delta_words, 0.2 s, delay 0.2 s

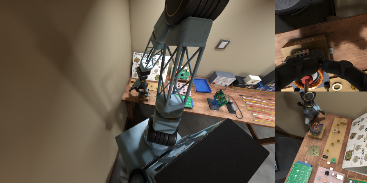R 27 724 538, -6 100 2, -89 -6 45, 4, tips 0 -15 158, 30 101 173, 0 12 160, -30 100 174. Base. Camera 835, 0 80 60, 100 0 0

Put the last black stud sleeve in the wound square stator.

R down 10 close 4t500504498i500500500m500495497r500500500 B500500500
